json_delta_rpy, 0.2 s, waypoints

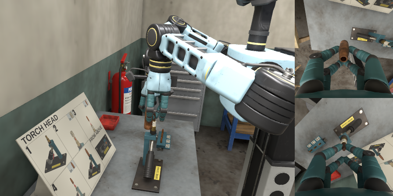R 407 15 232, 0 -1 -100, 66 75 0, 3, tips 19 -9 130, 19 10 131, -19 5 130, -19 -4 130. L 400 236 325, 1 0 -100, 0 -100 0, 16, tips 19 16 129, 19 -16 130, -19 -5 130, -19 5 130. Base. Camera 435 858 602, -1 -94 -34, -100 -1 7

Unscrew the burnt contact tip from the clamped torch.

{"right": {"position": {"x": 3.8, "y": 20.0, "z": 0.0}, "rotation": {"roll": 0.0, "pitch": 0.1, "yaw": 62.4}, "grip": 0.00, "thumb": {"thumb_x": -0.6, "thumb_y": 30.1, "thumb_z": -20.1}, "index": {"index_x": 0.0, "index_y": -42.5, "index_z": -35.3}, "middle": {"middle_x": 0.0, "middle_y": -38.4, "middle_z": -34.8}, "ring": {"ring_x": 0.0, "ring_y": 38.3, "ring_z": -35.6}}, "left": {"position": {"x": 0.2, "y": -0.4, "z": 0.0}, "rotation": {"roll": -0.5, "pitch": 0.4, "yaw": -0.2}, "grip": 0.02, "thumb": {"thumb_x": 0.0, "thumb_y": -26.4, "thumb_z": -13.3}, "index": {"index_x": 0.0, "index_y": 43.9, "index_z": -34.9}, "middle": {"middle_x": 0.0, "middle_y": 40.0, "middle_z": -36.6}, "ring": {"ring_x": 0.0, "ring_y": -40.0, "ring_z": -36.6}}, "base": {"forward": 0.6, "left": 0.5, "turn_left": 0.0}}
